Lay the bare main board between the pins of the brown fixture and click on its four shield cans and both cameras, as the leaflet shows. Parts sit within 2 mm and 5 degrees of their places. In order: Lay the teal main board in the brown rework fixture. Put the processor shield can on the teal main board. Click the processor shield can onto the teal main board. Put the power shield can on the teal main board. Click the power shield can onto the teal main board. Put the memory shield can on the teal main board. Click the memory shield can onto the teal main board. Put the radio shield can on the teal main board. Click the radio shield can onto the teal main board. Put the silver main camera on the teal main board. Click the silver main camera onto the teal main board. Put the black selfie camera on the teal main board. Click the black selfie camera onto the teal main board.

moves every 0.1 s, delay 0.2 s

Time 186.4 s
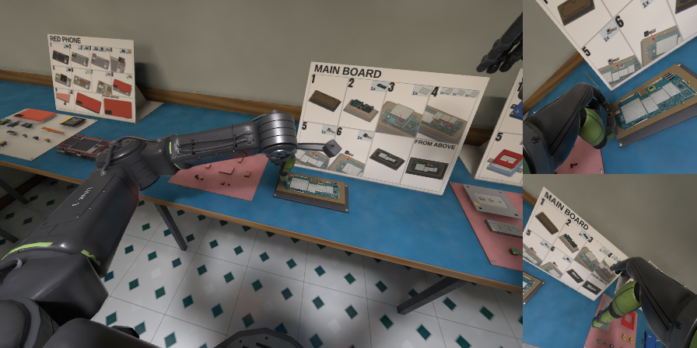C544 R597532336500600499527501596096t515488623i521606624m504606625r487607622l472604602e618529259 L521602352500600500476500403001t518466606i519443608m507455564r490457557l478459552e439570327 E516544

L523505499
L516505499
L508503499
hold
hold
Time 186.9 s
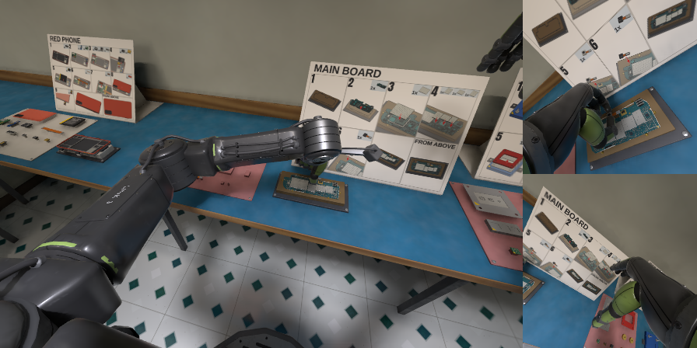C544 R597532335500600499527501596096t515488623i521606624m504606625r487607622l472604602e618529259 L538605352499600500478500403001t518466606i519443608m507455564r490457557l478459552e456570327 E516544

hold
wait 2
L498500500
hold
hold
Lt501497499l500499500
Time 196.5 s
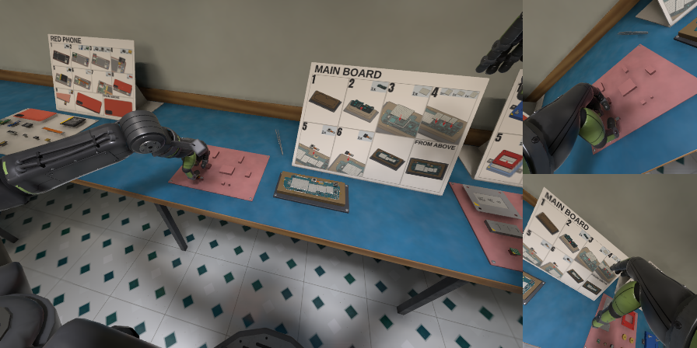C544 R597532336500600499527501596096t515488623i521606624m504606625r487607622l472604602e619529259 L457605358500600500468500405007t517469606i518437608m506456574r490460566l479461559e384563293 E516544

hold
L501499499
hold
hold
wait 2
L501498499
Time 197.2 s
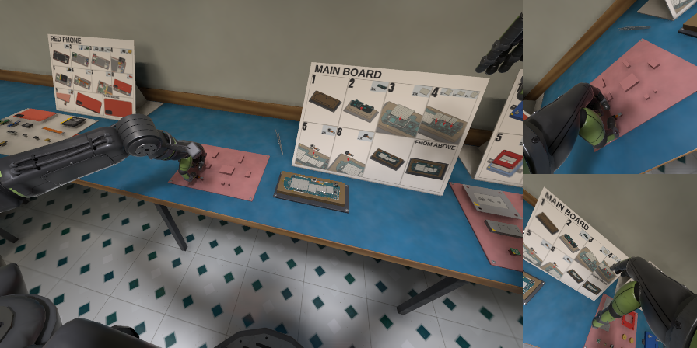C544 R597532336500600499527501596096t515488623i521606624m504606625r487607622l472604602e619529259 L455607358500600500468500405007t517469606i518437608m506456574r490460566l479461559e383563292 E516544

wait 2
L501499499
hold
L500500499
L499504499
L499508499500499500500
L500507499
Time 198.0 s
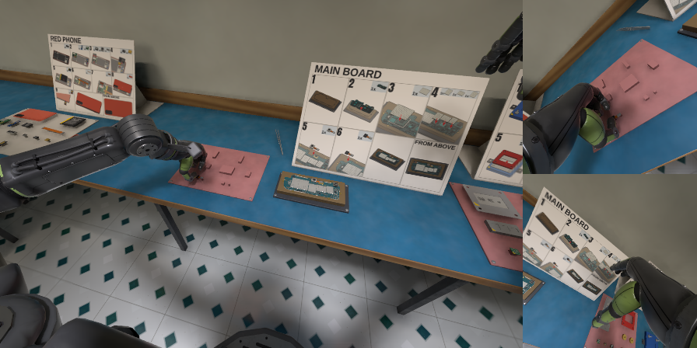C544 R597532336500600499527501596096t515488623i521606624m504606625r487607622l472604602e619529259 L455607358500600500468500405007t517469606i518437608m506456574r490460566l479461559e383563292 E516544

L500503499
L500501499
L500501499
hold
hold
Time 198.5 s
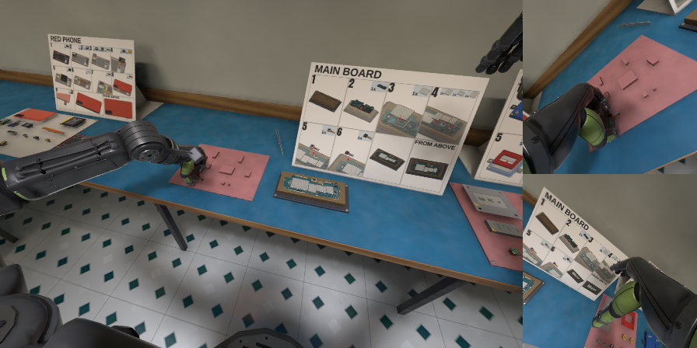C544 R597532336500600499527501596096t515488623i521606624m504606625r487607622l472604602e619529259 L455610358500600500469500405007t517469606i518437608m506456574r490460566l479461559e383564292 E516544

hold
Lt500496500i501505500
hold
Li500505500
Lt500498500i500505500
Li500505500
Lt500503500i501505499
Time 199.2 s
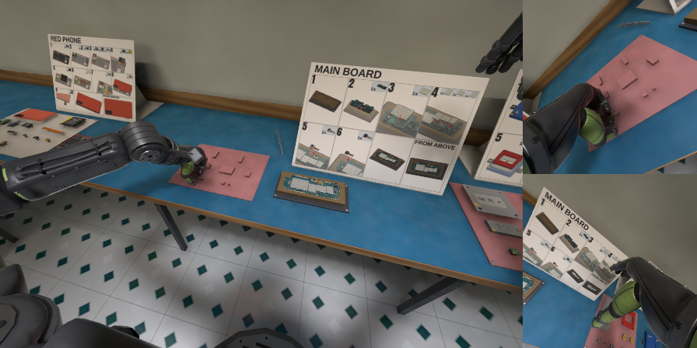C544 R597532336500600499527501596096t515488623i521606624m504606625r487607622l472604602e619529259 L455610358500600500469500405001t517465606i518441608m506456574r490460566l479461559e383564292 E516544

Lt500502500i500501499
Lt501498498i501502498m500500499r500500499l500500499
Lt501495498i501503498m500500497r500500497l500500497
Lt500496499
Li500504498m500500497r500500497l501499497
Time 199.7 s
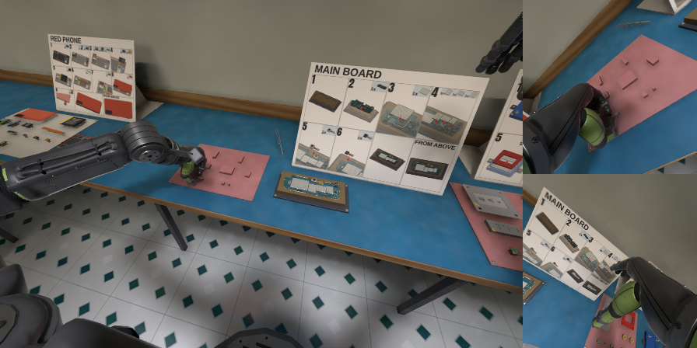C544 R597532336500600499527501596096t515488623i521606624m504606625r487607622l472604602e619529259 L455610358500600500469500405000t518466606i519446607m506457574r490460566l479461559e383564292 E516544

Lm500500497r500500497
L500498499m500500497l501499498
L500497499m500500497r500500497l500500498
L500496499
L500494499m500500497r500499498l500499498
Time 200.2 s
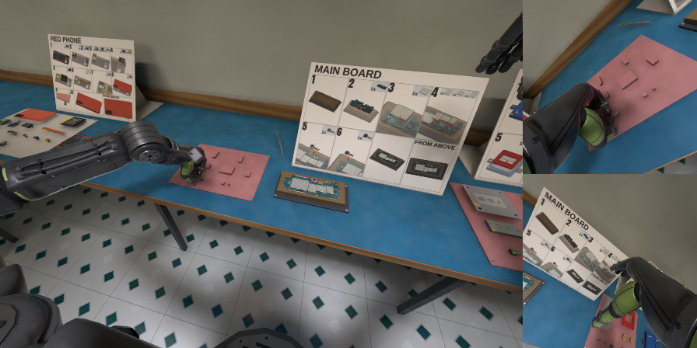C544 R597532336500600499527501596096t515488623i521606624m504606625r487607622l472604602e619529259 L455610358500600500469500405000t518466606i519446607m506456569r490460561l479460555e383564292 E516544

L500492499
L500492499
L500494499m500499499r500499499
L501496499
hold
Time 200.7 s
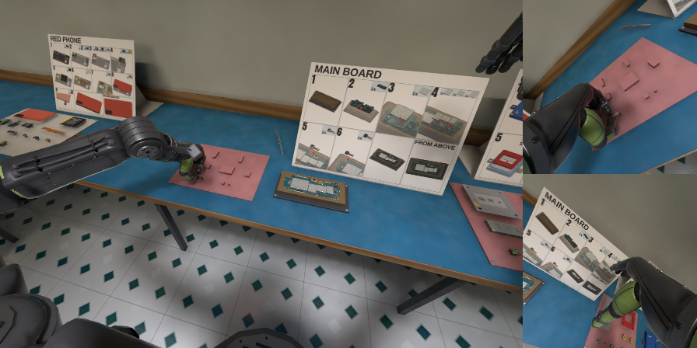C544 R597532336500600499527501596096t515488623i521606624m504606625r487607622l472604602e619529259 L455608358500600500469500405000t517466607i519446607m506456565r490459558l479459552e383564292 E516544

hold
hold
L505495499501499500500
L513491499
L522491499500499500500e513501518
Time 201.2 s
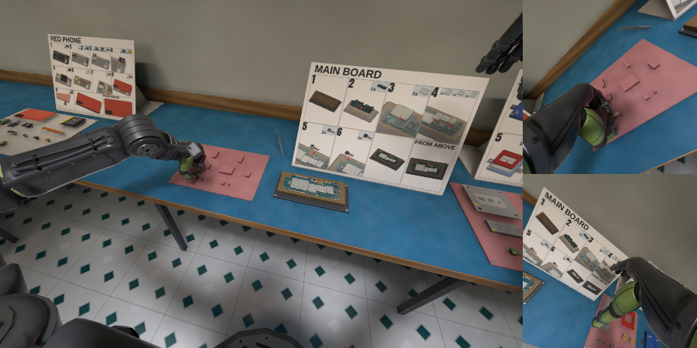C544 R597532336500600499527501596096t515488623i521606624m504606625r487607622l472604602e619529259 L455607358500600500469500405000t517466607i519446607m506455564r490458558l479459552e383563292 E516544

L531492500499498500500
L541493500500498501500
L548495500500498501500
L551496499500498500500
L552497499500498500500
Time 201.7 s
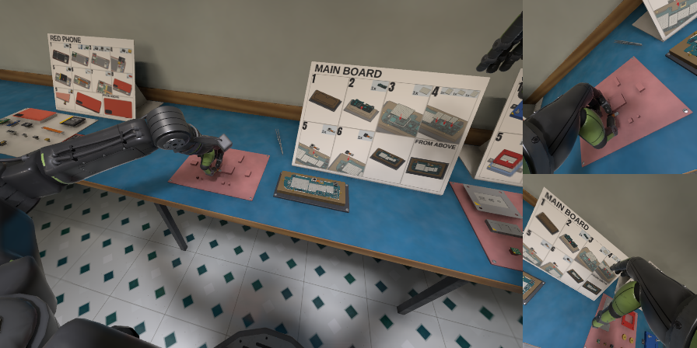C544 R597531336500600499527501596096t515488623i521606624m504606625r487607622l472604602e619529259 L472602358499600500472500404000t517466607i519446607m506455564r490458558l479459552e393565303 E516544

L551499499501498500500
L551499499501497500500
L551500499500497500500e548503521
L549502499500498500500e547500517
L543503500t501495497i501503499r500499499
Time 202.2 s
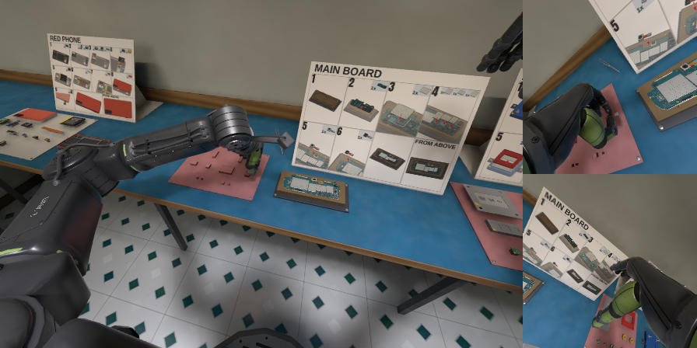C544 R597532336500600499527501596096t515488623i521606624m504606625r487607622l472604602e618529259 L500602358499600500477500403000t517466607i519446607m506455564r490458558l479459552e417570320 E516544

L535504499500499499500
L525504499501498499500
L516506499
L508504500
L501501500
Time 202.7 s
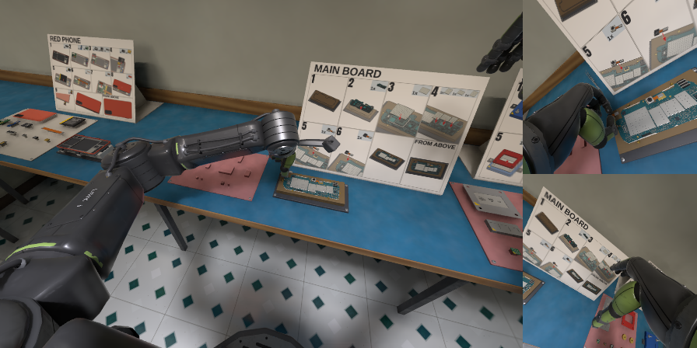C544 R597532335500600499527501596096t515488623i521606624m504606625r487607622l472604602e618529259 L520605358499600501480500402000t518465606i519445608m506455564r490458557l479459552e438571326 E516544

hold
hold
hold
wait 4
L498502499499502497500
L498505499498503495500
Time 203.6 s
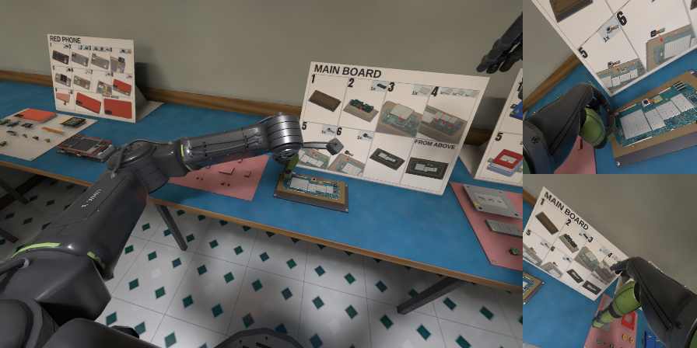C544 R597532336500600499527501596096t515488623i521606624m504606625r487607622l472604602e618529259 L521606358500600501480501402000t518465606i519445608m506455564r490458557l479459552e440572326 E516544

L498504499498502496500
L499503499t500497499
hold
L499501500
Lt500496498i500505497
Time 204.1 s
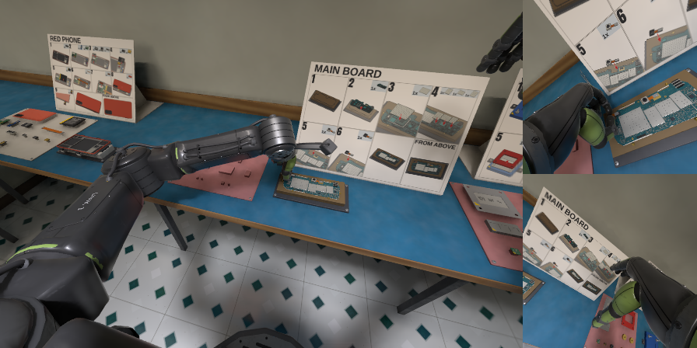C544 R597532335500600499527501596096t515488623i521606624m504606625r487607622l472604602e618529259 L521608358505600498477499403000t518465606i519445608m506455564r490458557l479459552e437574325 E516544

hold
hold
Lt500498499i500502499
Lt500499500i501500500
Lt500502500i500498500
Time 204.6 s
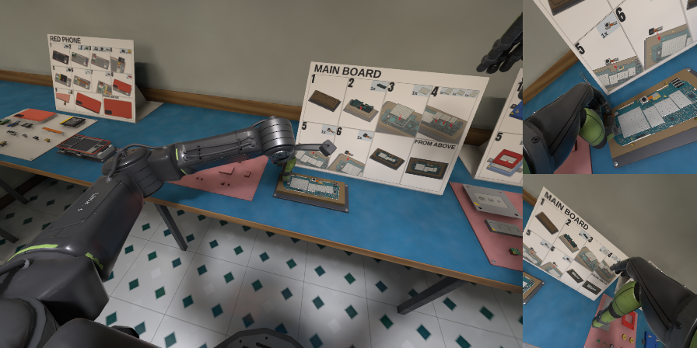C544 R597532336500600499527501596096t515488623i521606624m504606625r487607622l472604602e618529259 L521608358505600498477499403000t517465606i519446608m506455564r490458557l479459552e437574325 E516544

Lt500505501i500496500
Lt500503500i499494500m500500502r500501502l500501501
Lt500499500m500501505r500501504l500502503
L500498499m500500506l501503503
L499497499m500500506l500501505
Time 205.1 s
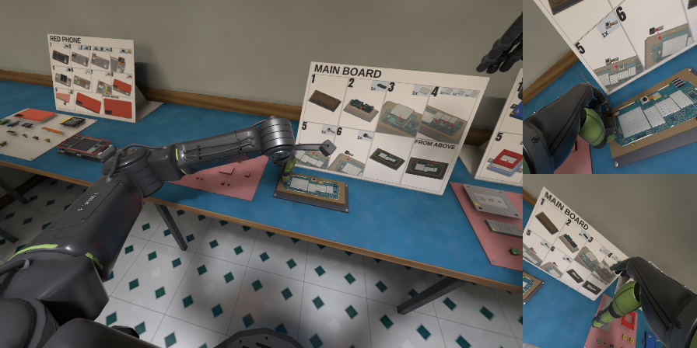C544 R597532336500600499527501596096t515488623i521606624m504606625r487607622l472604602e618529259 L521608358505600498477499403005t517469607i519442608m506455565r490458558l479459552e437574325 E516544

L499495499501500501500m500500505r500500502
L500494499501500504500m500500502
L501494499501500505500m500500502r500500502l501500502
Lr500500502
hold
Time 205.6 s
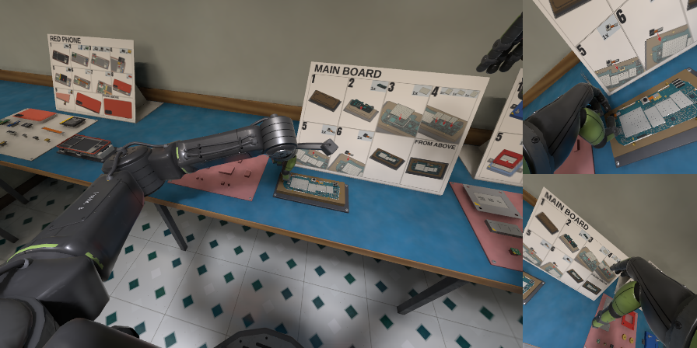C544 R597532335500600499527501596096t515488623i521606624m504606625r487607622l472604602e618529259 L521607358502600499477500403004t517467606i518439608m506456573r490459562l478461558e438573326 E516544

Lr500500502
hold
Lr500501501
Lr500501501
L499500498
L499501497
L499502497
